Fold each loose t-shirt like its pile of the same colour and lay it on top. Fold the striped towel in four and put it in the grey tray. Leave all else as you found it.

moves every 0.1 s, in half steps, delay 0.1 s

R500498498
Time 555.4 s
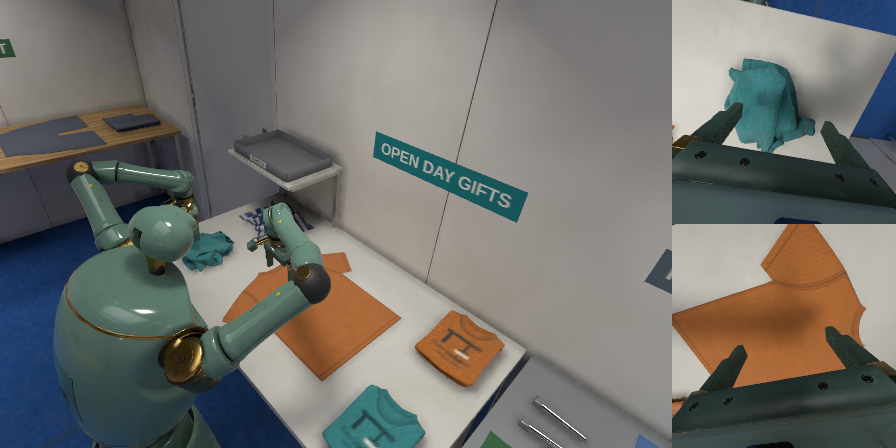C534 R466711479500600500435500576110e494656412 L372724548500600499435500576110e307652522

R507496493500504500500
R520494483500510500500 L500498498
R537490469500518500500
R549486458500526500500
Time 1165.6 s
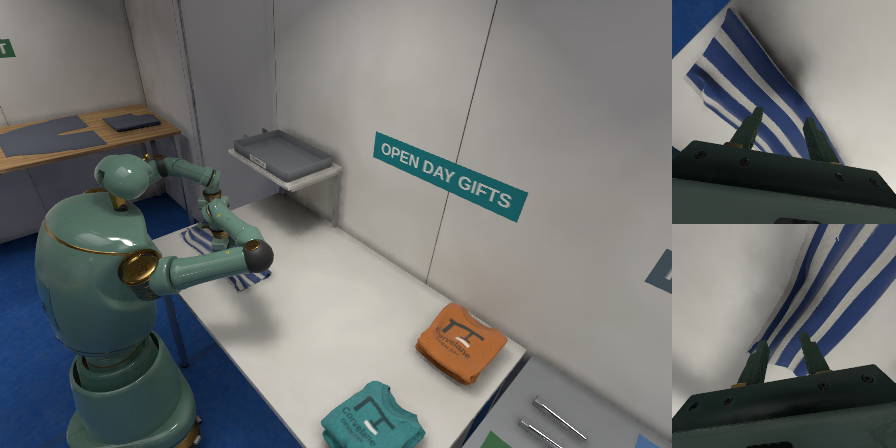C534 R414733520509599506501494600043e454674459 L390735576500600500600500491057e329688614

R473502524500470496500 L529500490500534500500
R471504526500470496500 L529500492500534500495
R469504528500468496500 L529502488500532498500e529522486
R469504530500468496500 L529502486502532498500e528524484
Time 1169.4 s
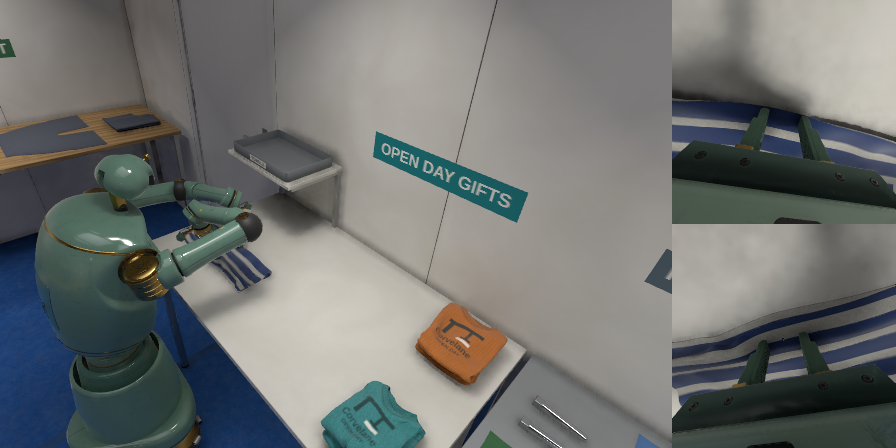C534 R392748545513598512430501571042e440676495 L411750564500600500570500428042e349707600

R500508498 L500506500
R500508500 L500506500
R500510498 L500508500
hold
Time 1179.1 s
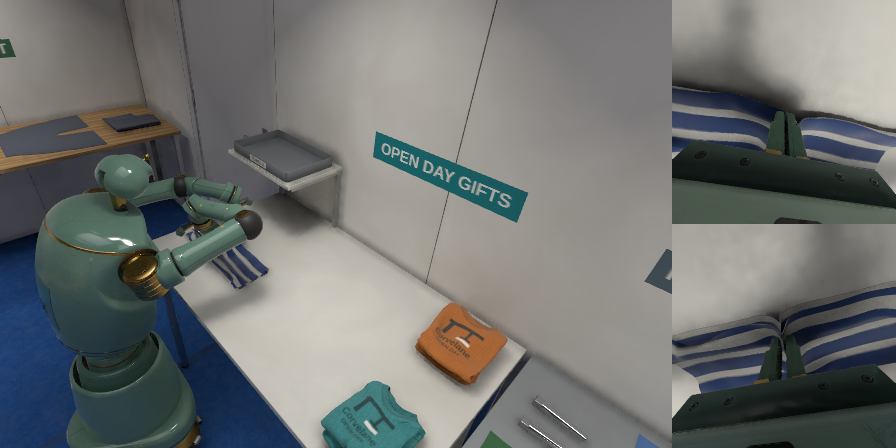C534 R393741544513599511432500573008e441673493 L412743563500600500568500427002e351702600

R503474496 L503474496
R502482498 L502482498500502500500
R500492498500502500500
hold
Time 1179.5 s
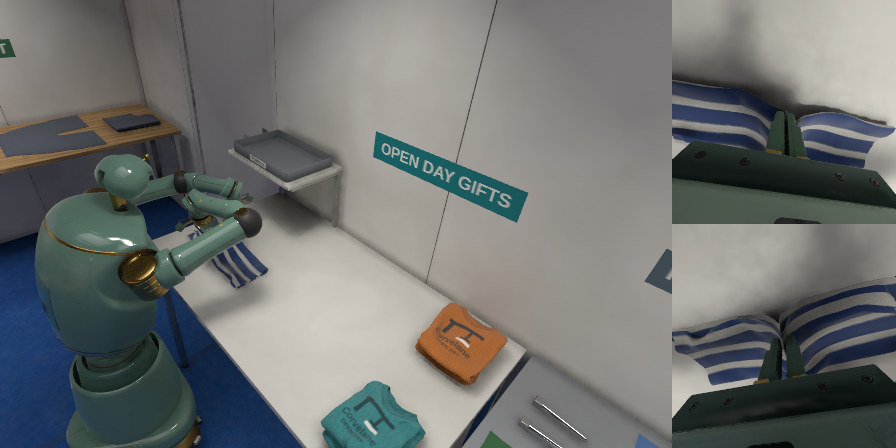C534 R394736544513598511433500574008e441669491 L413738562500600500567500426002e352697599

hold
R500500500
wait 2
R501488496 L501488494
R505474491 L507476489
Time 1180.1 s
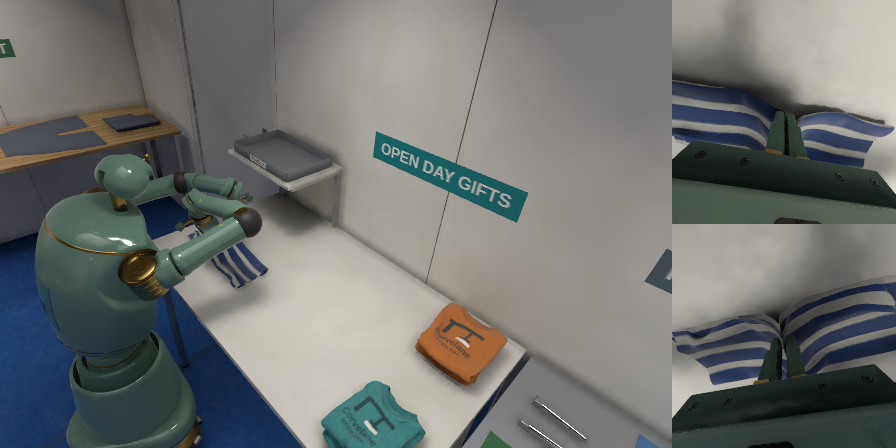C534 R394736543513599511433500574008e441669491 L413738562500600500567500426002e352697599

R508460487 L510462483500502500500
R510450485500502500500 L512452480
R512444482 L514444480500502500500
R514438482500502500500 L515440478500504500500
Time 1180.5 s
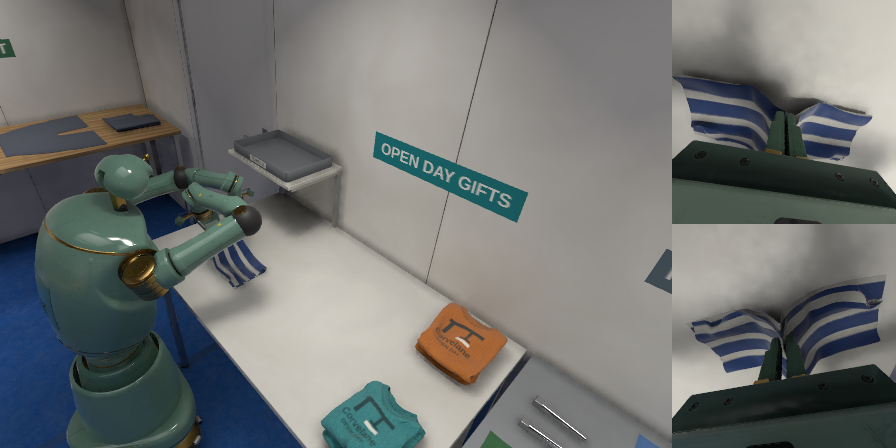C534 R396727541513598511434500575008e442664486 L415729559500600500566500425002e355691597

R514438480500502500500 L517440476
R514438480500502500500 L517440476500502500500
R516438480 L515440476e515460472
R516438480498502498500 L515440478498502498500e515464472
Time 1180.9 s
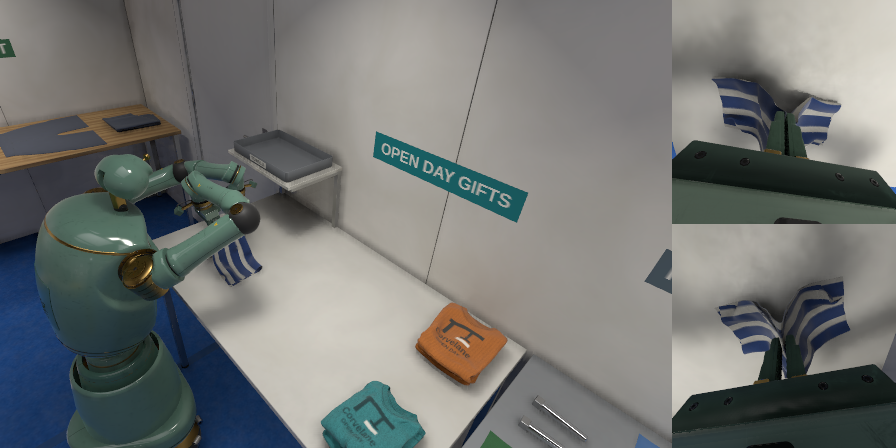C534 R399714537513598511435500576008e442657479 L419717554500600500565500424002e359681591

R516438480 L515440478e512462470
R516438480498500498500 L515440478498500498500
R515438478496500499500 L517440476498500496500
R515440478496500497500 L517440478
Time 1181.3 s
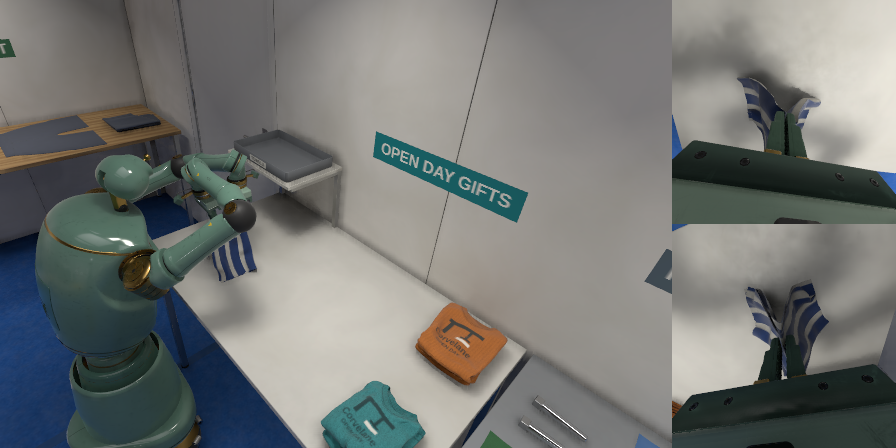C534 R403701533514598510435502576008e441651471 L423704550501600498565498424002e362672584

R514442480 L514444480498500498500
R512448482498500498500 L512450480498500498500
R512458486 L510460485
R509470489498502498500 L509470489498500498500
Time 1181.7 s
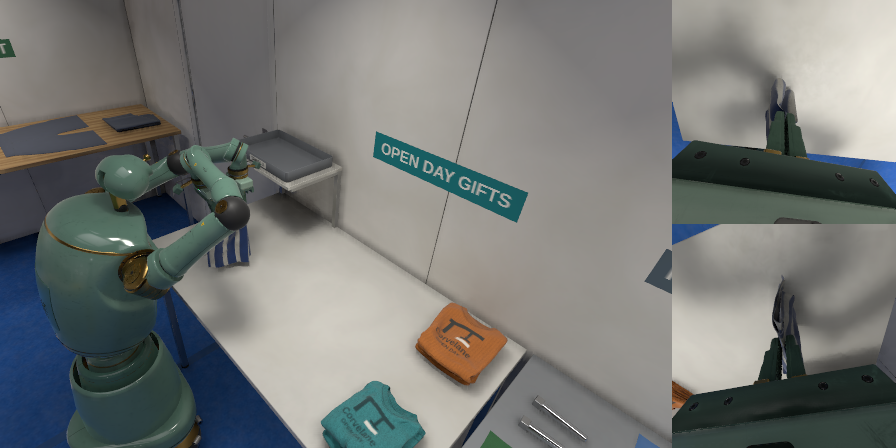C534 R406689529516598508435504576008e438644465 L426692545502600497565496424002e364664576

R503484494 L505484493
R500494498 L500494498500500498500
hold
hold
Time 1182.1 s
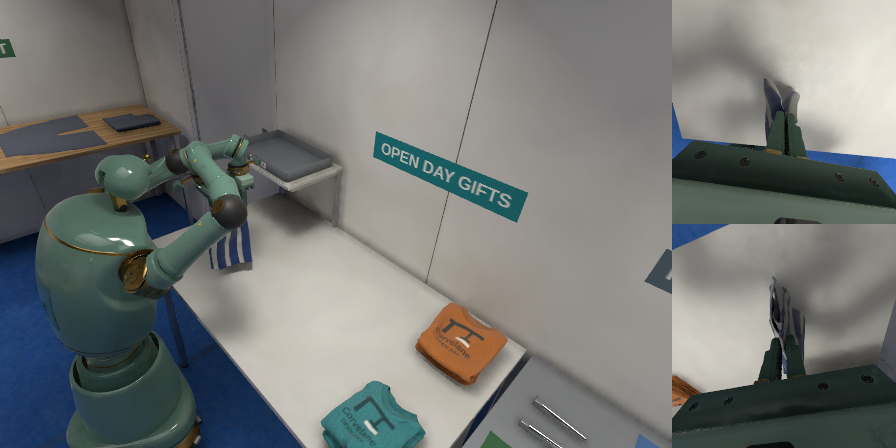C534 R407686528516598507436505576008e437642463 L427689545503600496565495424002e364661573

hold
hold
hold
R498500498
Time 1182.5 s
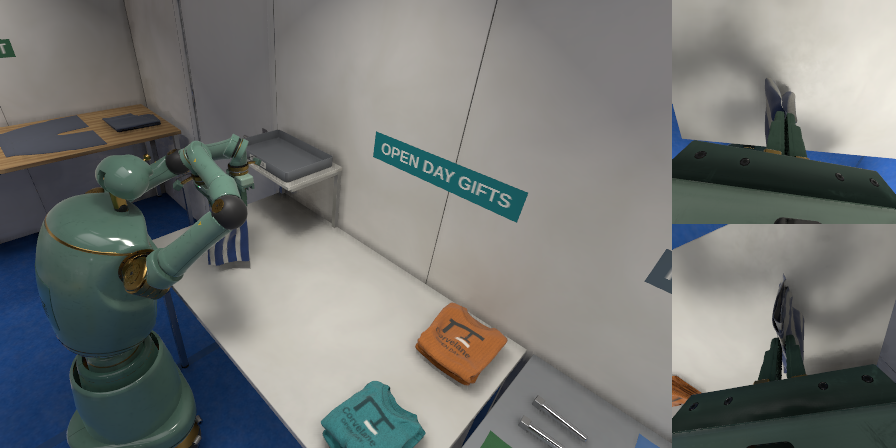C534 R407686528516598507436505576008e437642463 L427689545503600496565495424002e364661573

hold
hold
R498498500
hold
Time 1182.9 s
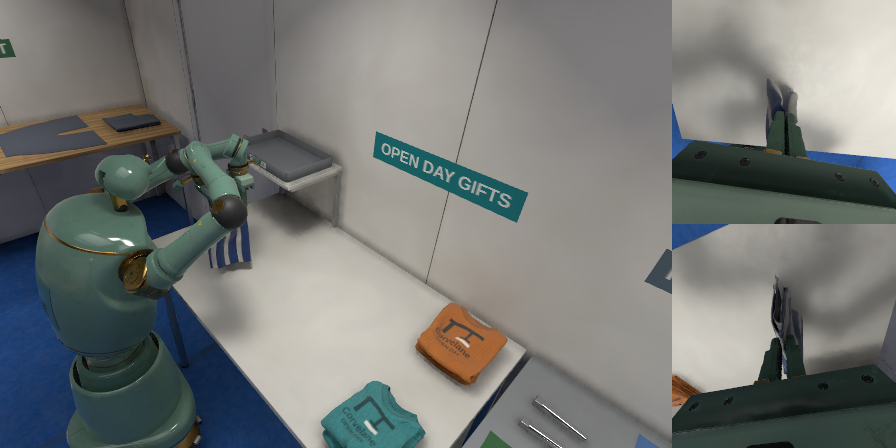C534 R407686528516598507436505576008e437642463 L427689545503600496565495424002e364661573

hold
hold
hold
hold
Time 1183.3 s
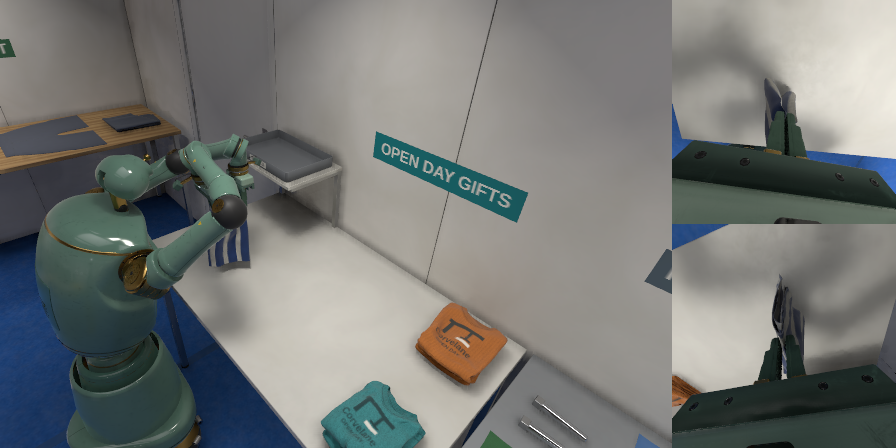C534 R407686528516598507436505576008e437642463 L427689545503600496565495424002e364662573

hold
hold
hold
hold
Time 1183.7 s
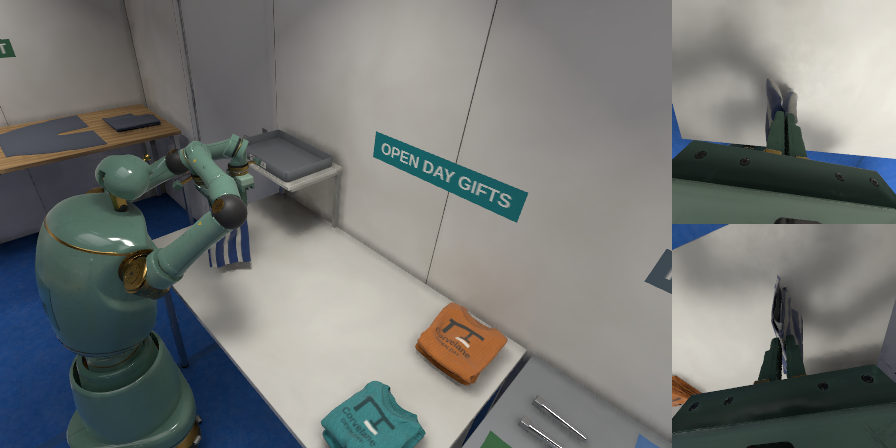C534 R407686528516598507436505576008e437642463 L427689545503600496565495424002e364662573

hold
hold
hold
hold
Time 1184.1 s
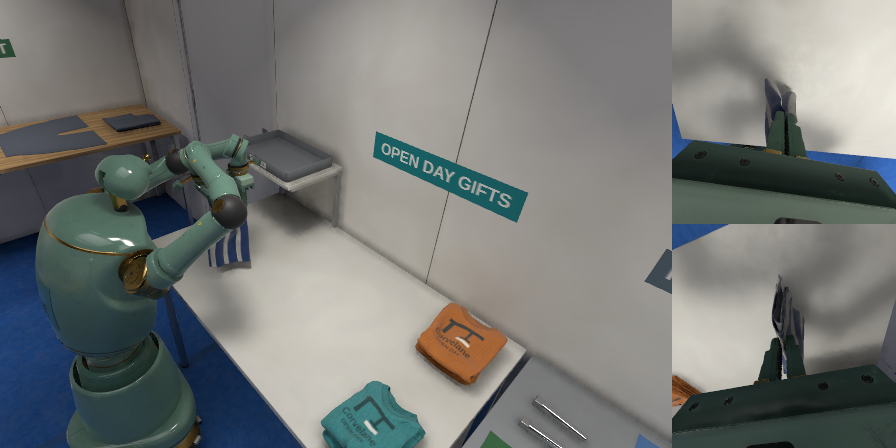C534 R407686528516598507436505576008e437642463 L427689545503600496565495424002e364662573

hold
hold
hold
hold
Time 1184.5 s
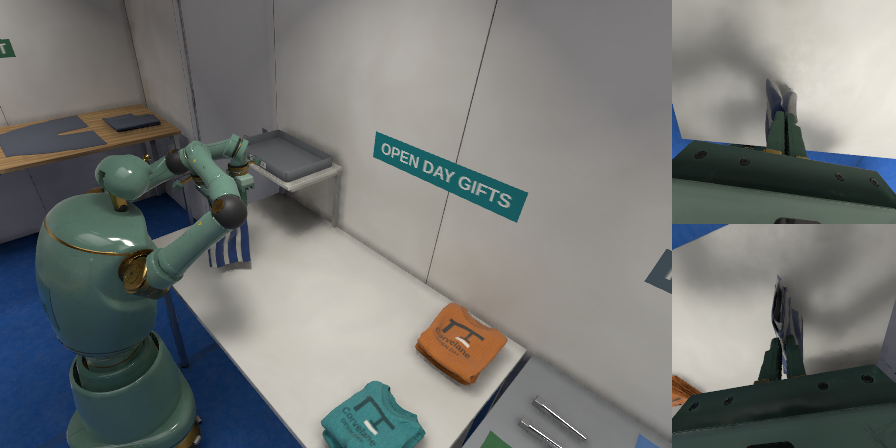C534 R407686528516598507436505576008e437642463 L427689545503600496565495424002e364662573

hold
hold
hold
hold
R498506500498500498500 L498504500
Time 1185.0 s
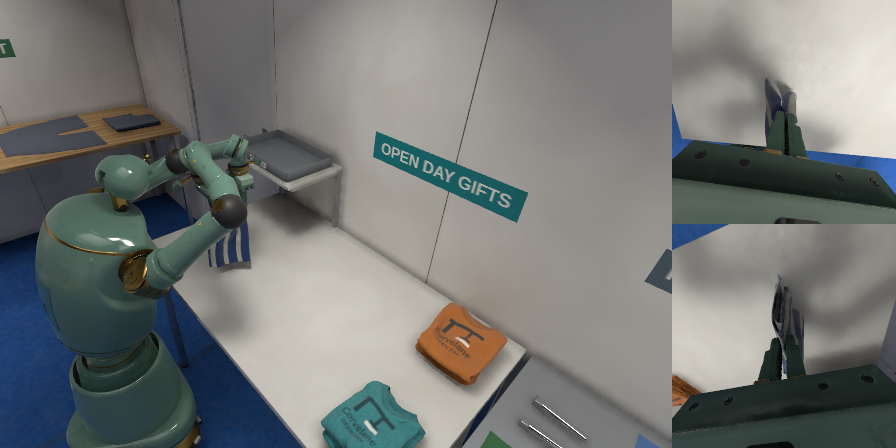C534 R407686528516598507436505576008e437642463 L427689545503600496565495424002e364662573

R496514502 L496510502498500498500
R495526505496500497500 L495520507496500497500
R493534507495500495500 L493526509493500495500
R491536507495500495500 L493530507493500495500
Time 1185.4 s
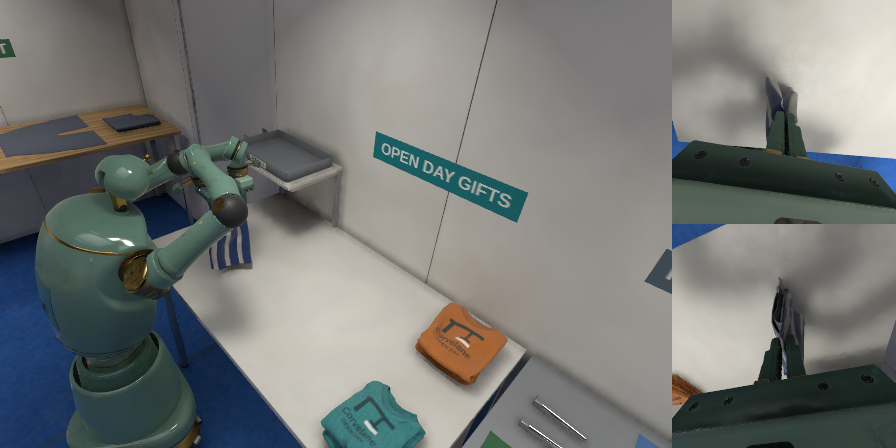C534 R406690528518598505436508576008e437643465 L427693545505600494565492424002e364664576

R491534505495500495500 L493528507493500495500
R495528505496500497500 L495522505495500495500
R496520502496498497500 L496516502
R496508500 L496508500
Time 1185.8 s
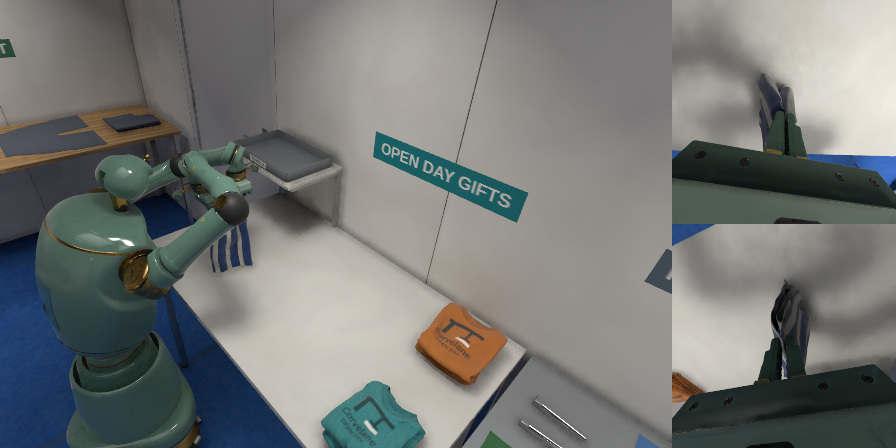C534 R405697530522598501436513576008e437644470 L425698547509599490564487425002e362671584

hold
hold
L500498500
R500500500
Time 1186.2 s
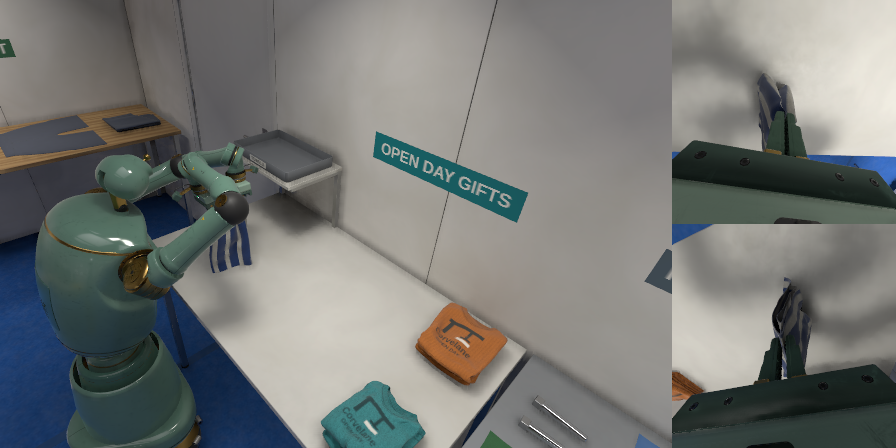C534 R405698530522597501435514575008e436644471 L425699547509599490564487424002e362672584

hold
B500504500
B500515500
B500529500
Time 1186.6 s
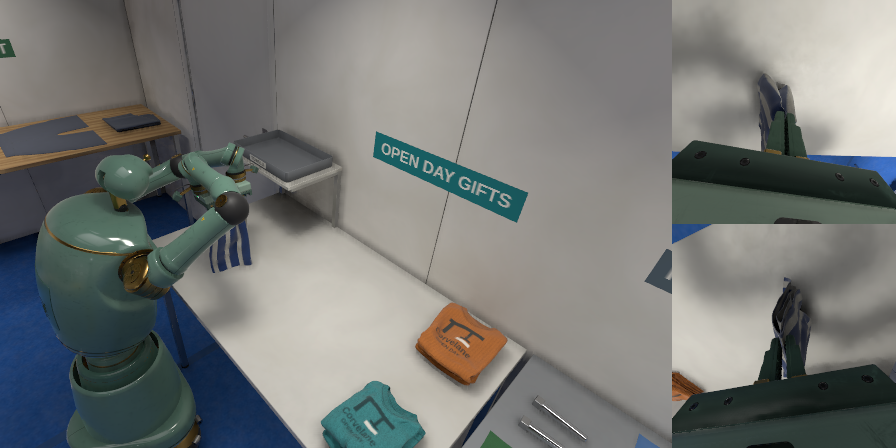C534 R405698531522598501435514575008e436645472 L425699547509599490564487424002e361672585

L495498505498500498500 B500539500
B500541500
B500533500
B500517500
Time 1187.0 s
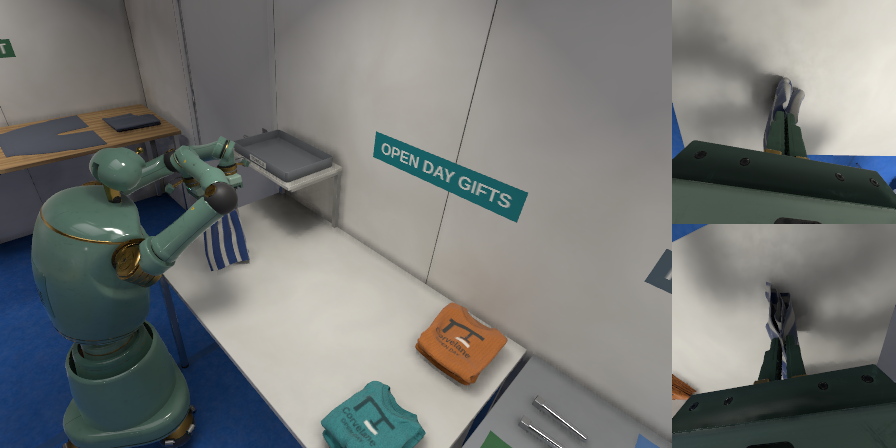C534 R393698543522597501435514575008e427645483 L414699560509599489564486425002e352672596

hold
hold
hold
hold
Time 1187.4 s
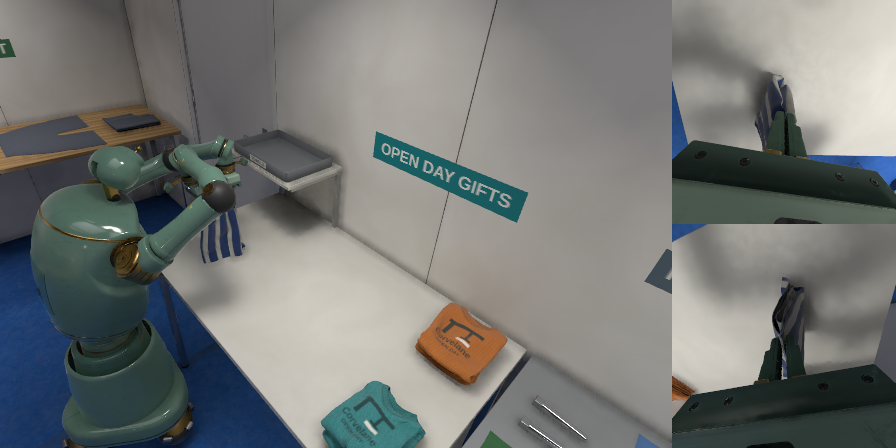C534 R393698545522598501435514575008e424645486 L413699561509599489564486424002e349672599

L498498500
hold
hold
hold
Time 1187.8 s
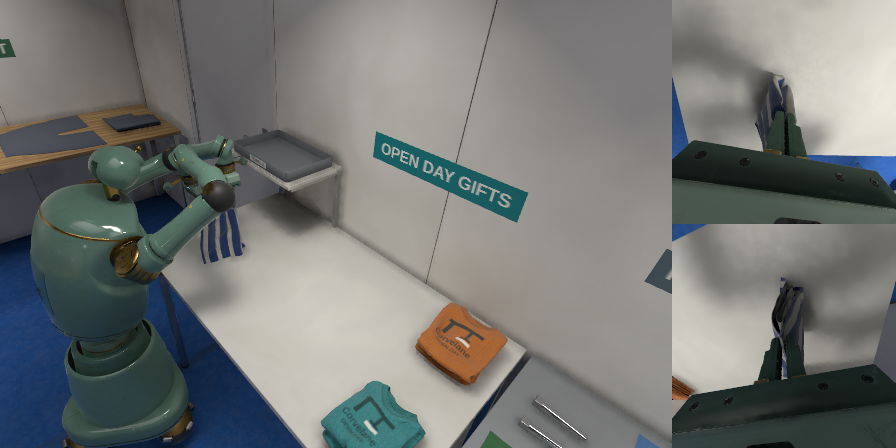C534 R392698545522597501435514575008e424645486 L413699562509599489564486425002e349672599

hold
hold
hold
hold
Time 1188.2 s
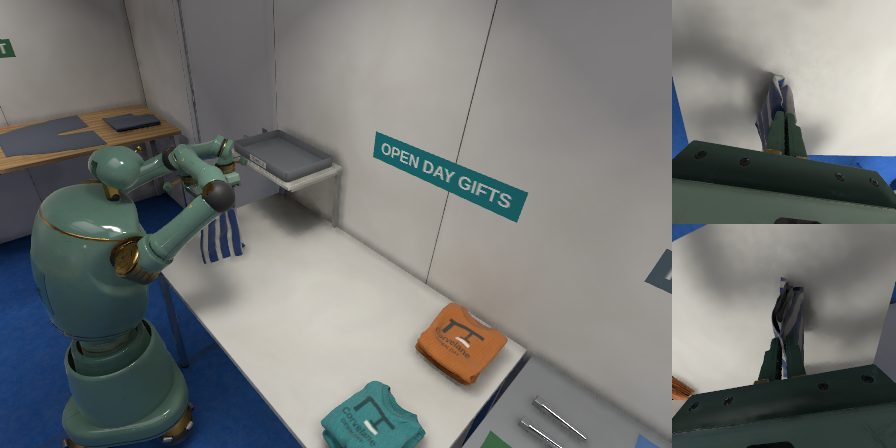C534 R392698545522597501435514575008e424645486 L413699562509599489564486425002e349672599

hold
hold
hold
hold
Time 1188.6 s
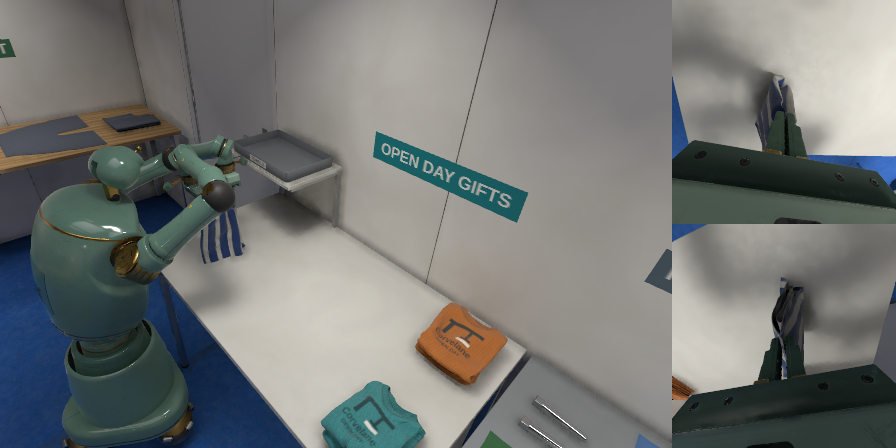C534 R392698545522597501435514575008e424645486 L413699562509599489564486425002e349672599

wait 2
R493508507 L493508507
R484516516 L484518516
R477526525498500498500 L477528529498500498500
R472534532 L472534534
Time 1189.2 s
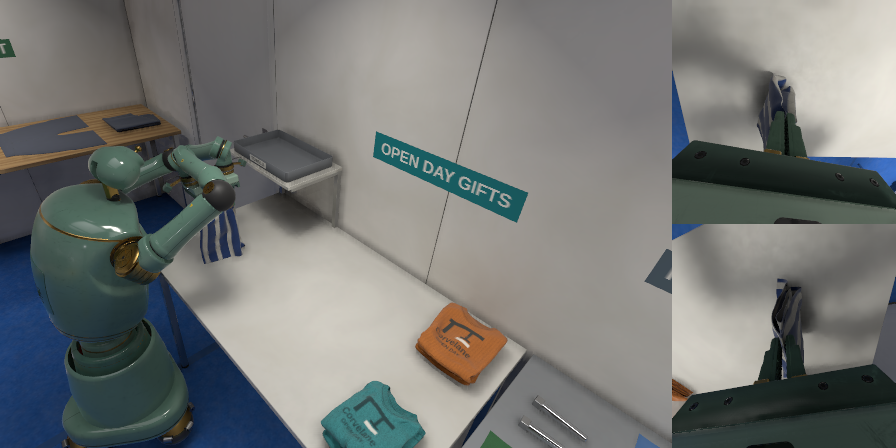C534 R390700547522597501435514575008e423645489 L410702564509599489564486424002e348673602

R466542536 L466540538498500498500
R464544539500502498500 L465544541
R464546539498502498500 L465546541498500498500
R464546539498500498500 L465548541
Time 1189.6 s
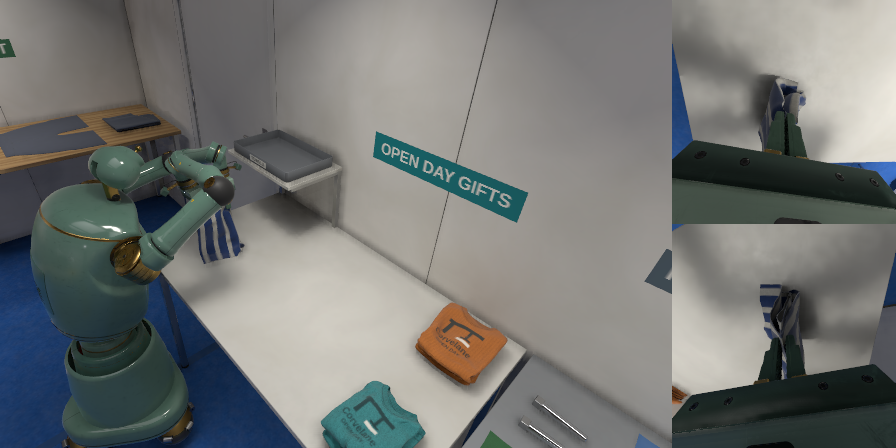C534 R383710555524597499436517575008e420648500 L404711572511599488564484425002e341682612

R466548538 L467550540498500498500
R466548538500500498500 L467548540
R464548539 L466548538498500498500
R464550537498500498500 L466550538
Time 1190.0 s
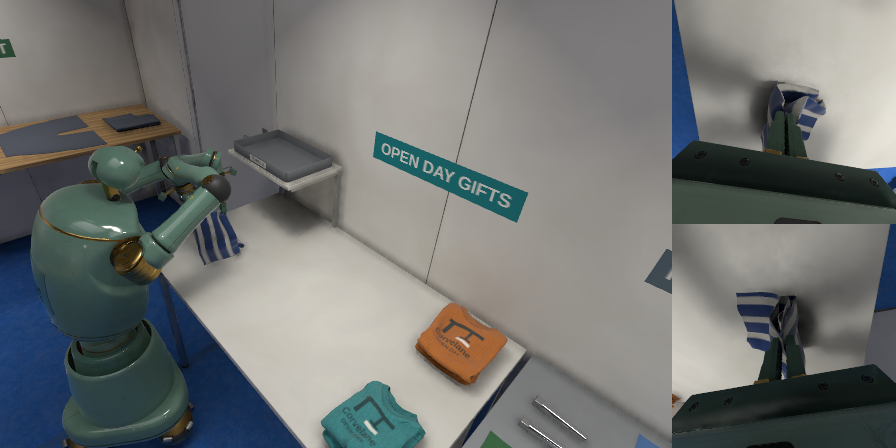C534 R376720564525597497437519575008e414654513 L396722581512598486563481425002e332692621

R466550536 L466552538
R466552536498500498500 L468552538498500498500
R466552536 L468552538
R468552536 L468552538e455550512
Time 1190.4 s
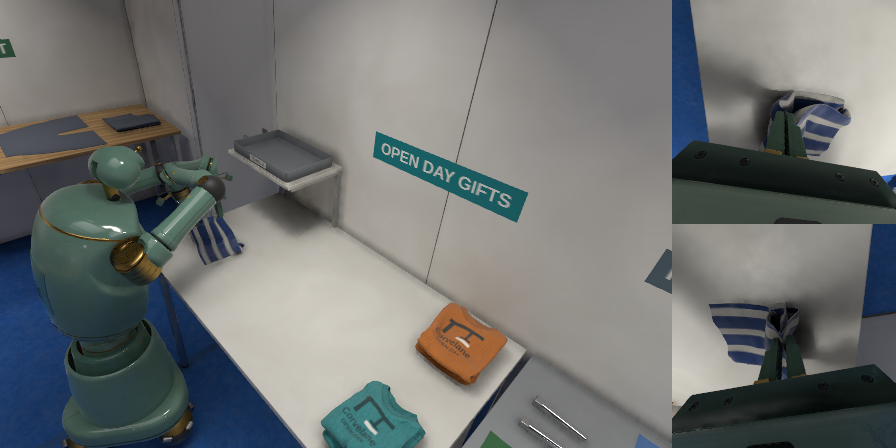C534 R369732572527596495437521575008e406660524 L389733589514598484563479425002e322703626

R472550532 L470550534e459546507
R475548529 L473546529e462540505
R479538523 L479536523
R484528516 L486528516
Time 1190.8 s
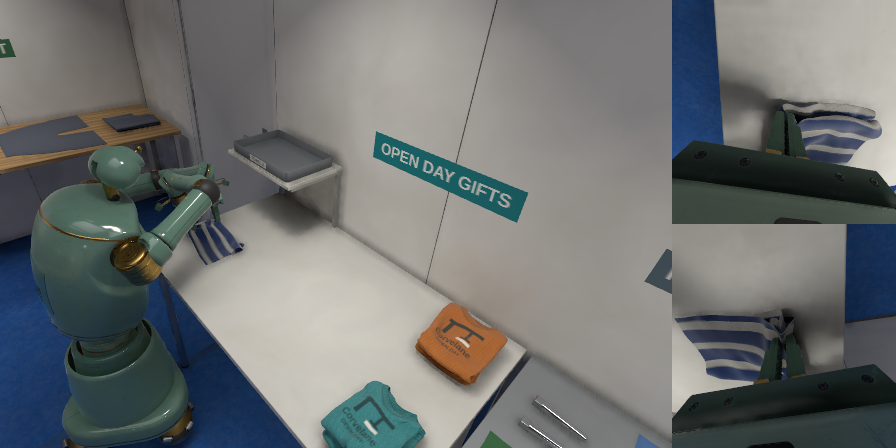C534 R363742579527596495437521575008e399668532 L383744596514598484563479425002e312712628

R491514507 L493514509
hold
hold
hold
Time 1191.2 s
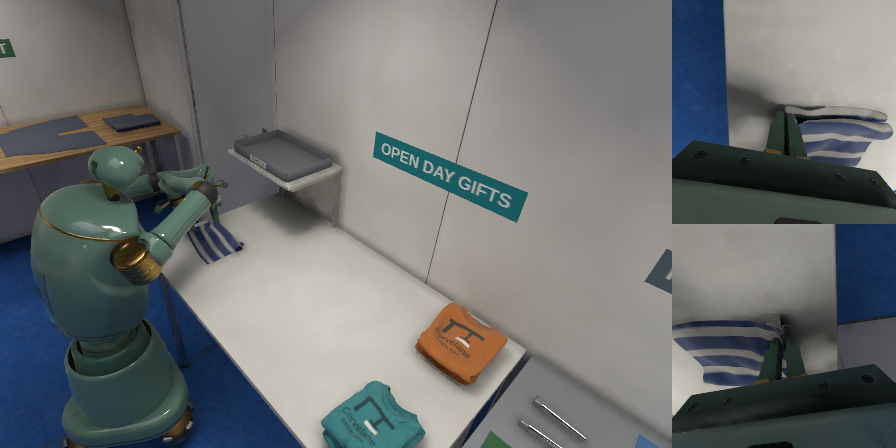C534 R362745580526596496437521575008e397671534 L382747598514598484563479425003e309715628

R498498502 L496500502500498500500
R497498504502496502500 L495500505502496502500
R493498507504494503500 L491500509502494502500
R493498507505494505500 L488498514502492502500
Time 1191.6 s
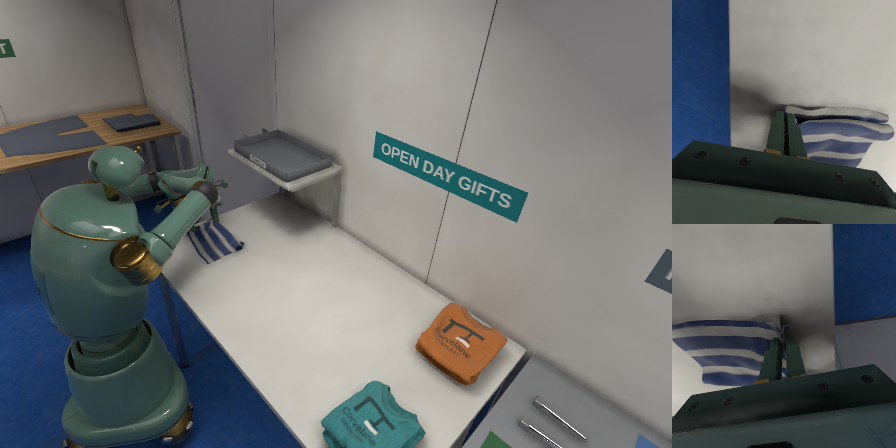C534 R361745581526597497435519574008e397671534 L381747599513598485564480426003e309715628

R491500509507492505500 L486498516502492502500
R491500509507492505500 L488500514502492502500
R493498507504494503500 L489500511502494502500
R495498505502496504500 L493500507502496502500
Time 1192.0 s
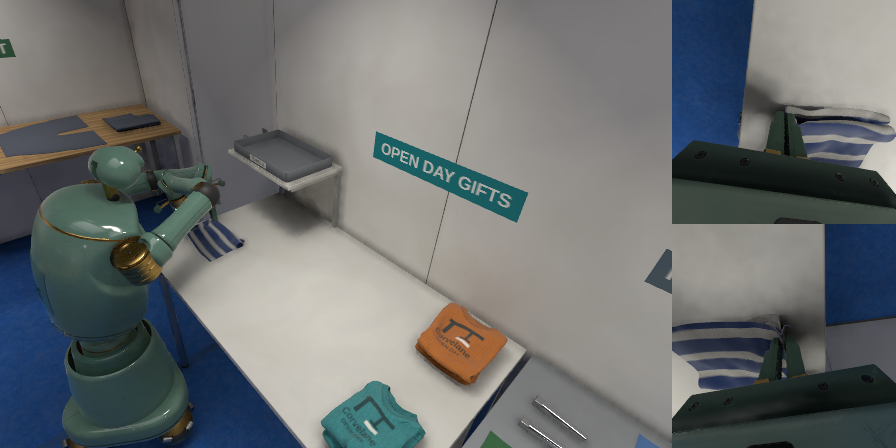C534 R360745583522598503431514571008e398672533 L379747602513598487569482430003e306714629

L496498502
L498498500500498502500
hold
L500500500500500500500
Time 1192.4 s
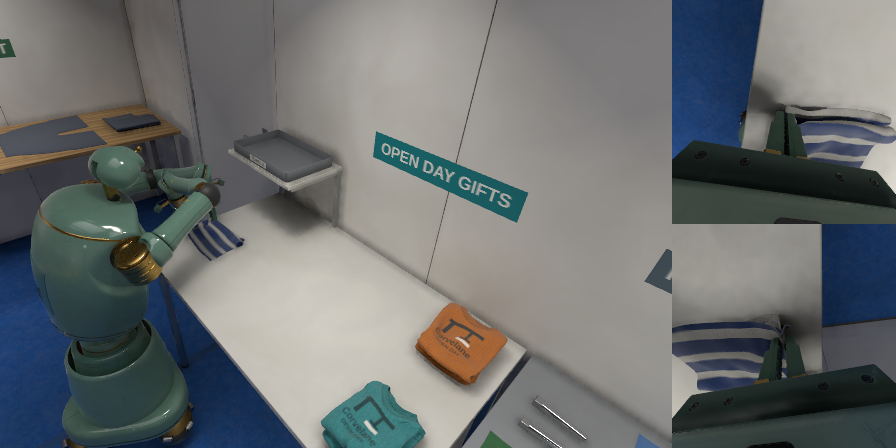C534 R359745584521598504430512570008e399673533 L378747603512599488570483431003e305713630

hold
hold
R500500500500500500512 L498500500500500500515
R498500500500500500526 L494498503500500500531
R498498500 L495496505
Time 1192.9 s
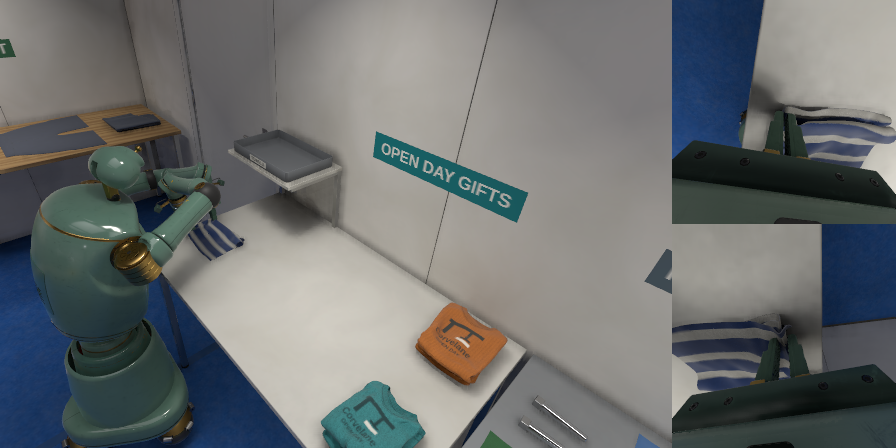C534 R359745584521598504430512570028e399673533 L378747603512599488570483431020e305713630

R498494500 L496494502
R498492500 L498494500
hold
hold
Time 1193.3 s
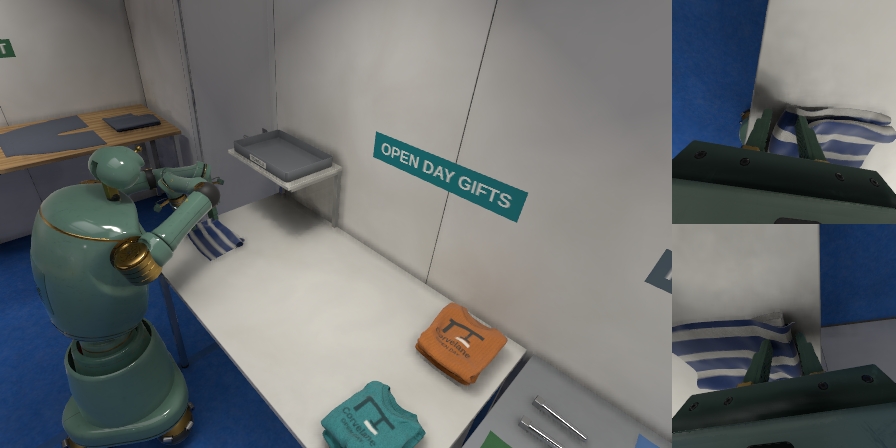C534 R359744584521598504430512570034e398672533 L377746604512598488570483431034e305713630

R500498498500500500505 L500498500500500500505
hold
hold
R500498500500500500497 L498498498500500500497
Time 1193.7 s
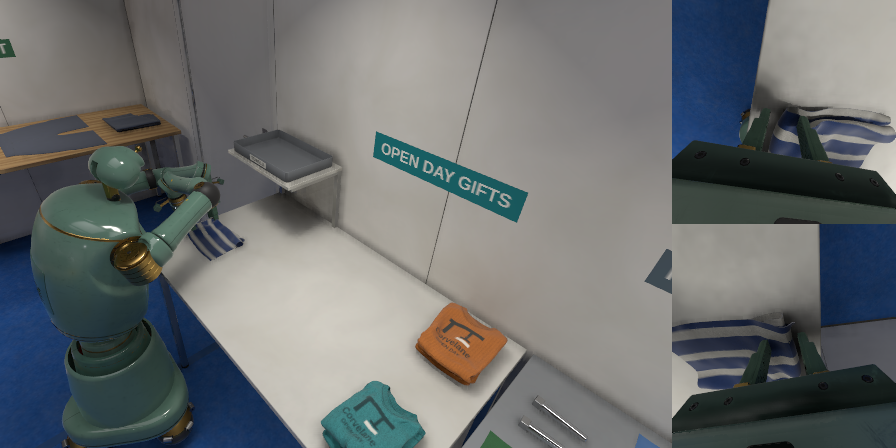C534 R359744584521598504430512570039e398672533 L377746604512599488570483431039e305713630

hold
L500498500
hold
hold
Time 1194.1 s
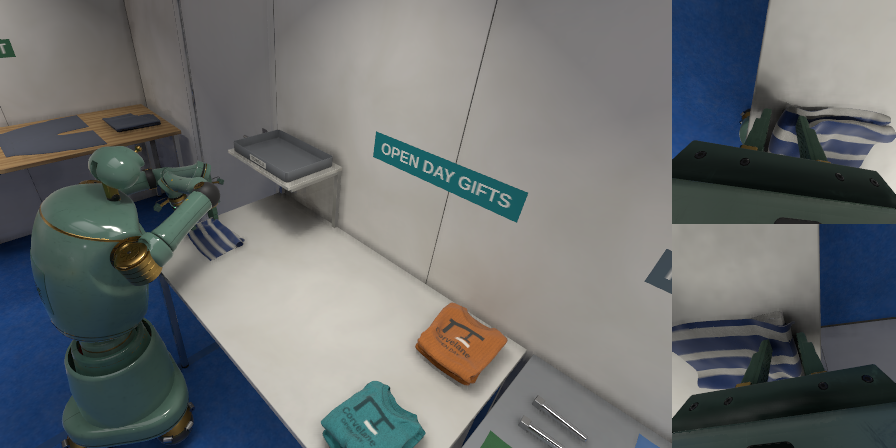C534 R359744584521598503430512570036e398672533 L377746604512598488570483431036e305712630

R498486498 L498486498
R498472498502500500505 L498472498500500500505
R498460498 L498460498
R500458498 L498458500502500500500
